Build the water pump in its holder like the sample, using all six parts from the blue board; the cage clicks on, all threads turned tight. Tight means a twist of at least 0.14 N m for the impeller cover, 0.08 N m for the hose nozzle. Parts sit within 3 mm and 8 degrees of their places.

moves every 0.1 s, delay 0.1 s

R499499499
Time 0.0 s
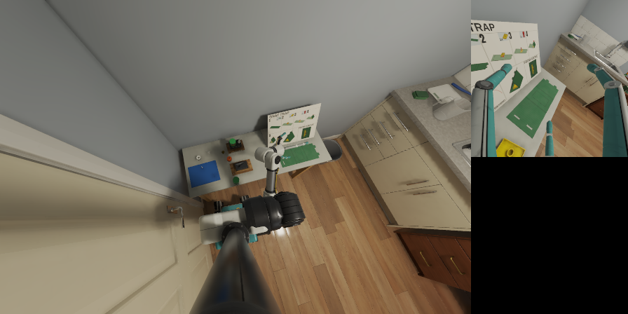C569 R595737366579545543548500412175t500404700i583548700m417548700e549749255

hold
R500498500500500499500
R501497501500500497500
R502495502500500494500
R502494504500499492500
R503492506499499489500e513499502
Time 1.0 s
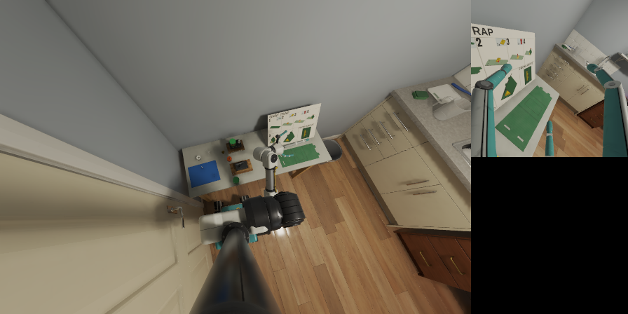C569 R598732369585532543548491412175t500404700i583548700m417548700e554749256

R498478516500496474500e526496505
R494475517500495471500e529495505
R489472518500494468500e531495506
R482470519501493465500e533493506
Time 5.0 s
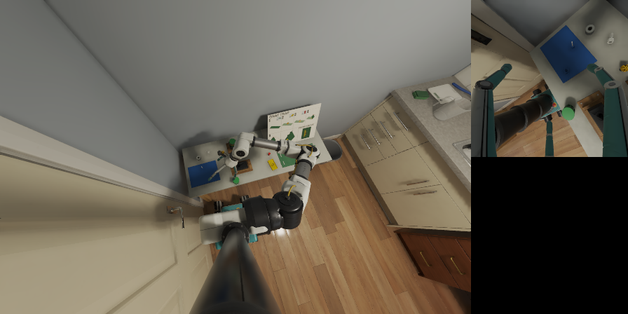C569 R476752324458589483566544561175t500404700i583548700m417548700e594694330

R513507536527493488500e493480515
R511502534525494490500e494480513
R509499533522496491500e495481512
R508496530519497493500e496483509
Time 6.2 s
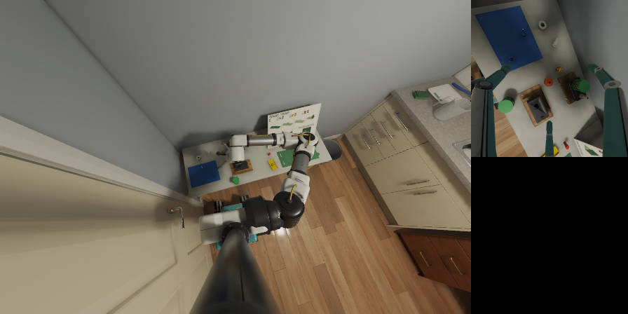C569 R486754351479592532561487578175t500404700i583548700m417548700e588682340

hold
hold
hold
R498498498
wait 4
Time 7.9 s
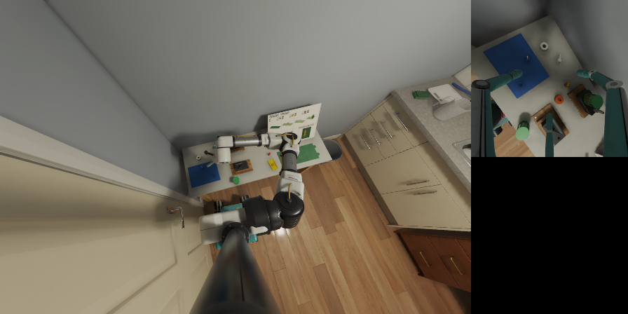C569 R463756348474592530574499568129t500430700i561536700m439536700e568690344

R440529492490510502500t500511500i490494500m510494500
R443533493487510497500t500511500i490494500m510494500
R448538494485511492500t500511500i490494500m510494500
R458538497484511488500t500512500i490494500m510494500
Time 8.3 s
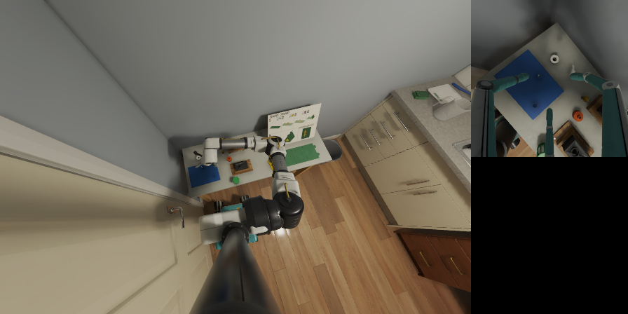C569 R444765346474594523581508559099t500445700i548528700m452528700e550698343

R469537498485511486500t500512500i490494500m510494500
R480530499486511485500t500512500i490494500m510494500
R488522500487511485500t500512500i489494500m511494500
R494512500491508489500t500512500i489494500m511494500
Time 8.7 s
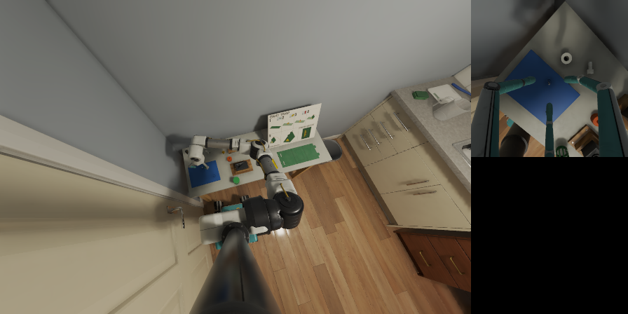C569 R434777344490599508588505547068t500460700i535520700m465520700e531702340

R497505499495505494500t500513500i489494500m511494500
Rt500513500i489494500m511494500
Rt500513500i489493500m511493500
Rt500506500i490494500m510494500
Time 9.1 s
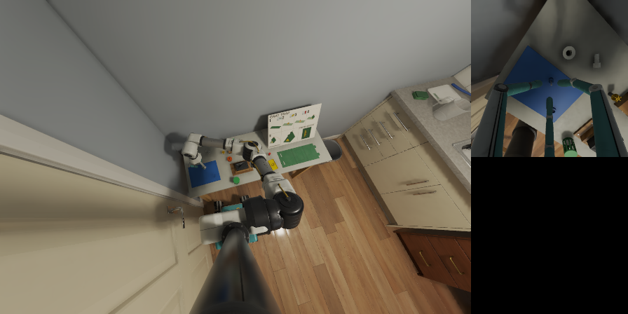C569 R434781344500600500592500540035t500478700i521513700m479513700e523702338

Rt500505500i495497500m505497500
R500500499t500507498i493496497m507496497
R501504500t500502500i499499500m501499500
R502509501t500499500
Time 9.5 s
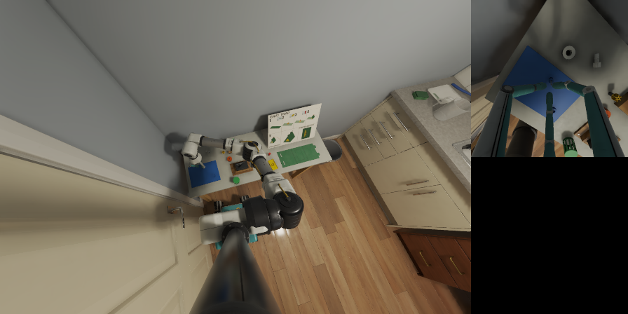C569 R434781344500600500592500540013t500488699i511507699m489507699e523702338

R503514501i502501501m498501501
R503517501
R502517500
R501515500
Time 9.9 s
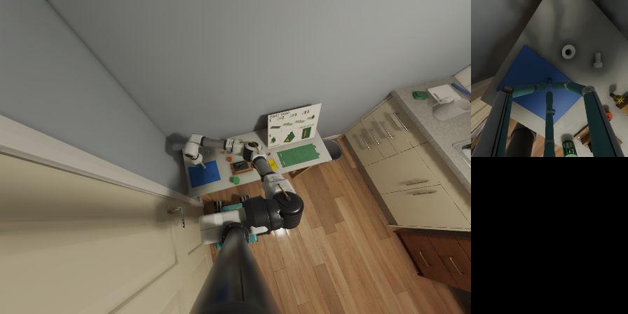C569 R435785345500600500592500540014t500487699i511506699m489506699e523703337

R500511499
R499507499
R499504499
hold
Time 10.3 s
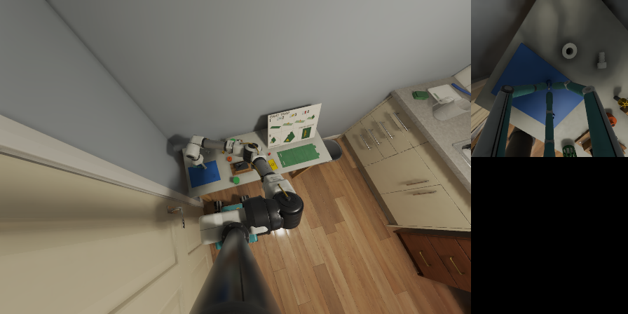C569 R435789345500600500592500540014t500487699i512506699m488506699e523704336

hold
hold
Rt500502500i498499500m502499500
Rt500505500i496498500m504498500
Ri496498500m504498500
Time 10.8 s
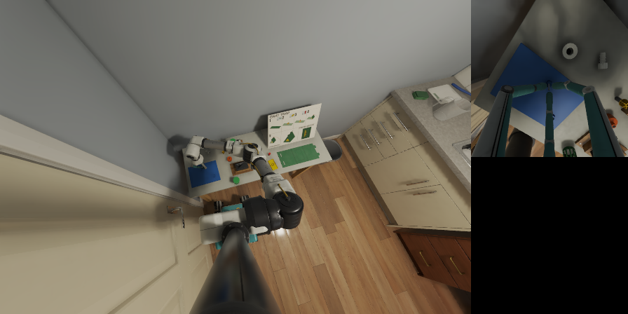C569 R435790345500600500592500540013t500487699i511506699m489506699e523705336

Rt500505500i496498500m504498500
Rt500505500i496498500m504498500
Rt500505500i496498500m504498500
Rt500501499i498499499m502499499
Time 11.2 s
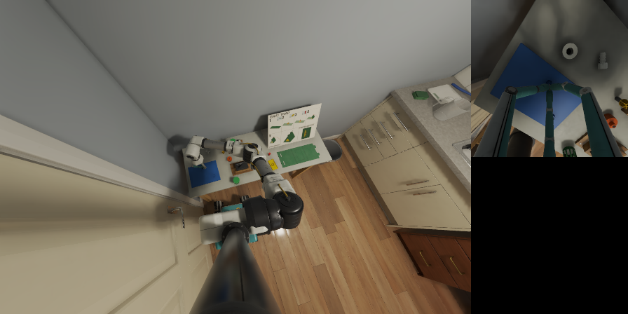C569 R435790345500600500592500540002t500493700i507504700m493504700e523705336

Rt500505497i493495496m507495496
R499498499
R499490499i493496497m507496497
R502480499501499501500
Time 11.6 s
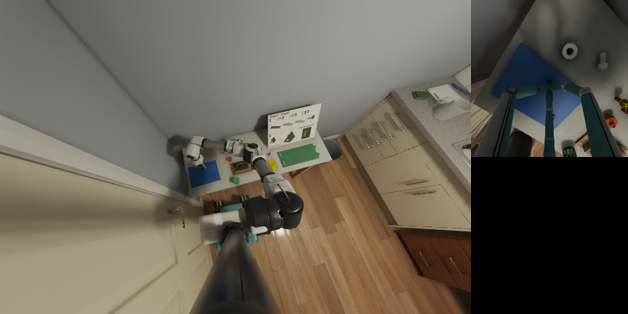C569 R435790345500600500592500540000t500494699i506503699m494503699e523705336

R513470498504497505500
R529465498508495509500
R547467497512494512500e578496513
R561473496514493513500e592497507
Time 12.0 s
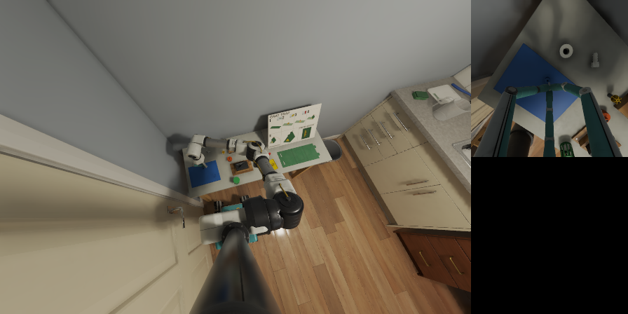C569 R438782345495600504591503542000t500494699i506503699m494503699e531703339

R569479495516493513500
R572484495516492511500
R572487494515493507500
R571489495513493503500
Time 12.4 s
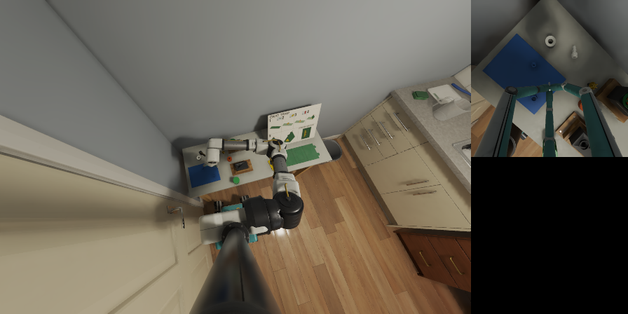C569 R457775346480596520586507550000t500494699i506503699m494503699e560701340

R569491496507493497500
R568492498501493491500
R567494501494493487500
R564496502490493485500
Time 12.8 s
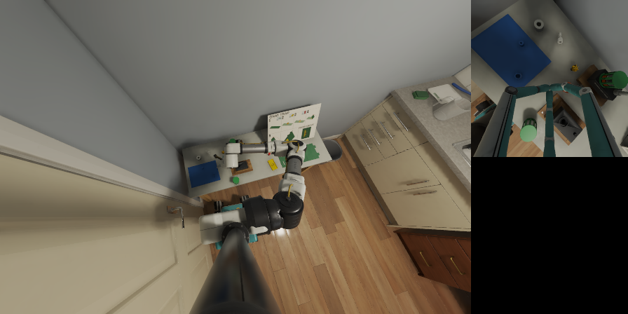C569 R479772346478593528582502557000t500494699i506503699m494503699e583695337

R558499503487493485500
R549501502485493486500
R535504503484492488500
R523505503484493490500
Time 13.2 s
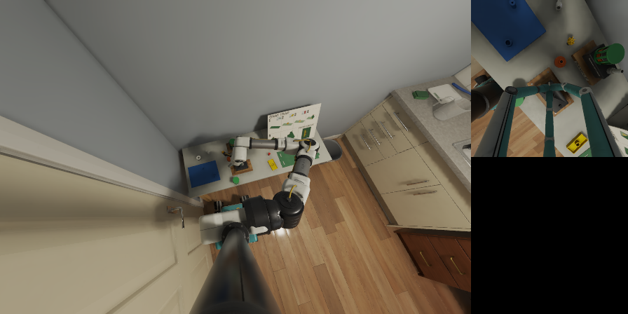C569 R499772346492598515577497564000t500494699i506503699m494503699e593688334

R512504502488495493500
hold
hold
hold
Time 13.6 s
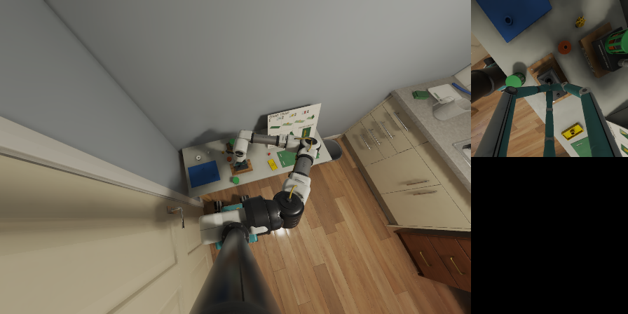C569 R506773345500600500573500569000t500494699i506503699m494503699e593686335

hold
hold
R498504498501500500500
R498510498502500499500
R498517497503500499500
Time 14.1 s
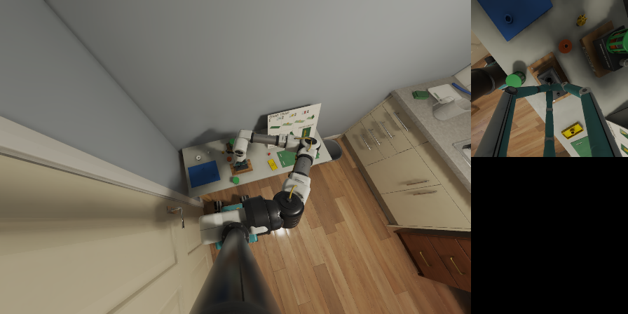C569 R506774345500600500573500569000t500494699i506503699m494503699e593686335

R498521498503500499500
R498522498
R499521498
R499517499
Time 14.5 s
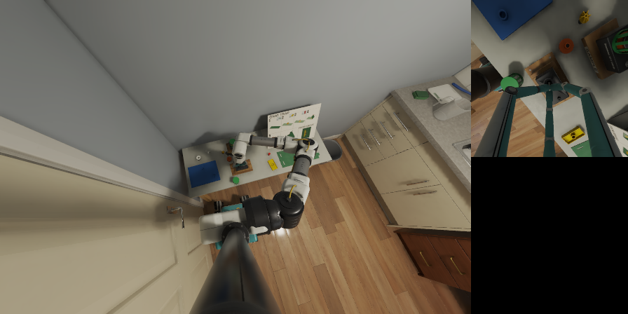C569 R506780345501600502573497569000t500494699i506503699m494503699e591689335

R500514499
R499510499
R499507499
hold
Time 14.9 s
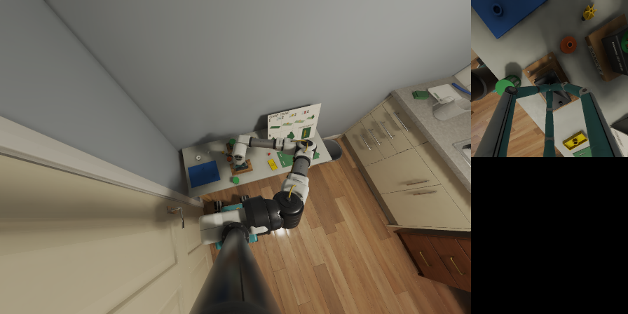C569 R506785345501600503573497569000t500494699i506503699m494503699e591691334

hold
hold
hold
Rt500502500i497498499m503499499
Rt500499500i500500501m500500501
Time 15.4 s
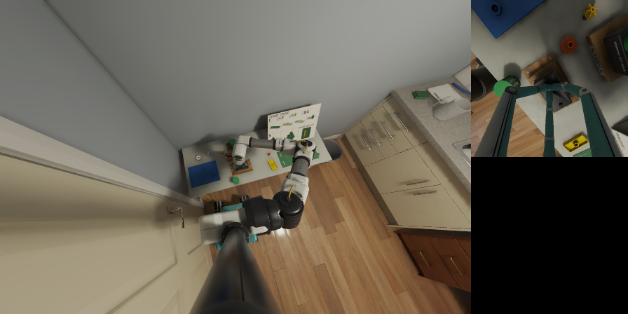C569 R506786345501600503573497569000t500494699i506503699m494503699e590692334

Ri501501500m499500500
Rt500499500i501501500m499501500
Rt500498500i502501499m498501499
Rt500497500i502501500m498501500
Rt500491500i507504500m493504500
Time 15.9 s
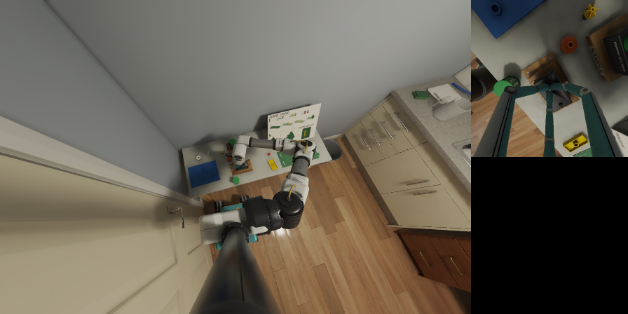C569 R506786345501600503573497569004t500492699i508505699m492504699e590692334

Rt500486500i512507500m488507500
Rt500484500i512507500m487507500
R499500498t500484502i512507501m487507501
Rt500496501i503502501m496502501
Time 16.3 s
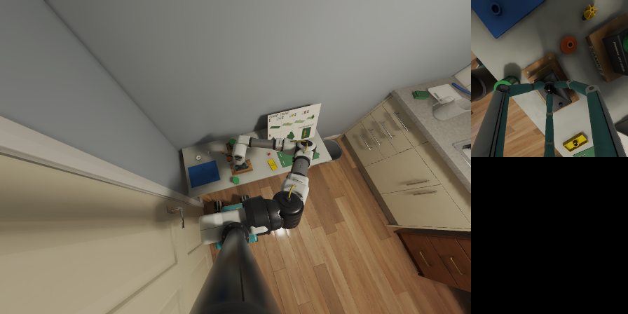C569 R506786345501600503573497569030t500478699i518511699m482510699e590692334

Rt500501500
Rt500503500m502499500
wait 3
R499495499
R499487499
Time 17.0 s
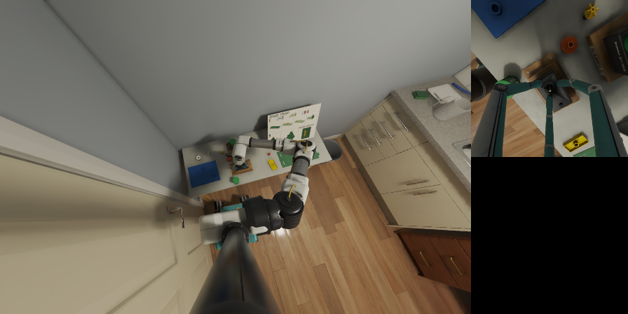C569 R506786345501600503573497569037t500475700i522513700m478512699e590692334

R493480505504499501500
R484476514510497505500
R473479524515496508500
R465486533519495511500
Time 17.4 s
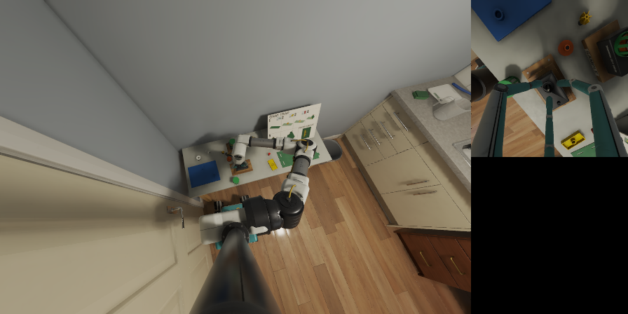C569 R504782347500600507572496569037t500475700i522513700m478512699e591690335

R459495538520494512500
R457502540519494512500
R456507542512494507500
R456511544501495501500
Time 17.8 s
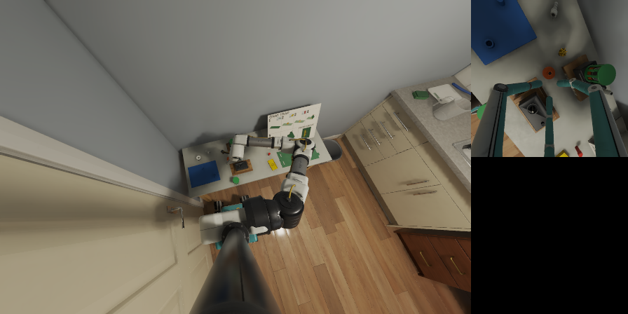C569 R492779360487596526569490572037t500475700i522513700m479512699e588691336

R458514543491495494500
R462516538484495490500
R471516528481494488500
R480514519480494488500
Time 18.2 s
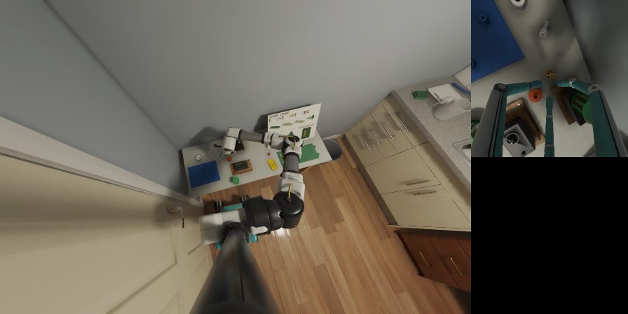C569 R479784373488597521564491576037t500475700i522513700m479512699e572692342

R488510510483495490500
hold
R497501501
hold
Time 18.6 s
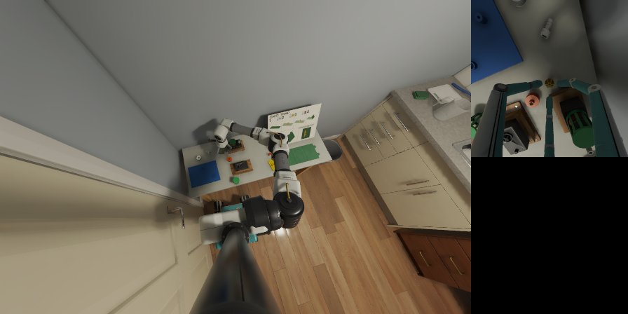C569 R475788377499600501559499581037t500475700i522513700m479512699e556693345

hold
hold
hold
R499504499
R498508500
